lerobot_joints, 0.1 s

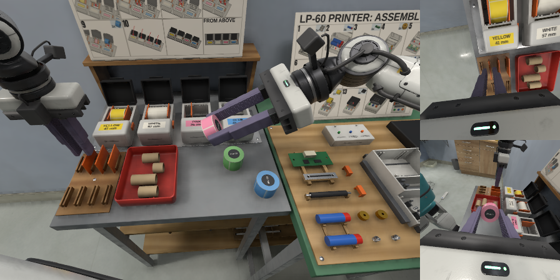R joints 83 34 -82 95 -47 56 -59, 419 66 149, -24 83 -50, 96 28 0, 49. L joints 113 81 -107 119 96 -93 54, 365 375 65, 0 0 -100, 28 -96 0, 16. Torso joints 283. Base. Head 12 49. Camera 146 16 426, 65 14 -75, 21 -98 0
{"right_j1.pos": 83.5, "right_j2.pos": 34.2, "right_j3.pos": -82.1, "right_j4.pos": 95.1, "right_j5.pos": -46.5, "right_j6.pos": 55.8, "right_j7.pos": -59.4, "right_grip.pos": 39, "left_j1.pos": 113.1, "left_j2.pos": 80.5, "left_j3.pos": -107.4, "left_j4.pos": 118.9, "left_j5.pos": 95.9, "left_j6.pos": -92.8, "left_j7.pos": 53.9, "left_grip.pos": 13, "t1.pos": 282.7, "forward.pos": 0.0, "left.pos": 0.0, "turn_left.pos": 0.0, "pan.pos": 12.2, "tilt.pos": 48.6}

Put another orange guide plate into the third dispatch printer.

{"right_j1.pos": 83.4, "right_j2.pos": 34.2, "right_j3.pos": -82.1, "right_j4.pos": 95.1, "right_j5.pos": -46.5, "right_j6.pos": 55.8, "right_j7.pos": -59.4, "right_grip.pos": 31, "left_j1.pos": 111.7, "left_j2.pos": 80.8, "left_j3.pos": -108.1, "left_j4.pos": 119.4, "left_j5.pos": 94.6, "left_j6.pos": -91.2, "left_j7.pos": 54.0, "left_grip.pos": 13, "t1.pos": 282.8, "forward.pos": 0.0, "left.pos": 0.0, "turn_left.pos": 0.0, "pan.pos": 12.2, "tilt.pos": 48.6}
